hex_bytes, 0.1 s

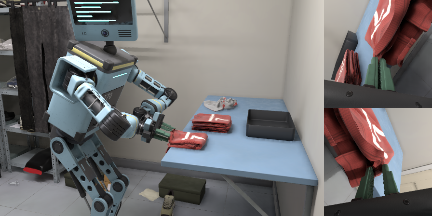R 23 502 1386, 94 29 -18, 22 -93 -30, 18. L 56 509 1528, 89 29 -34, -36 92 -15, 3. Base. Camera 1361, 0 25 97, 100 0 0

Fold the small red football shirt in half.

8058067BC7ED869765BAE800800800800800800FAD800800800
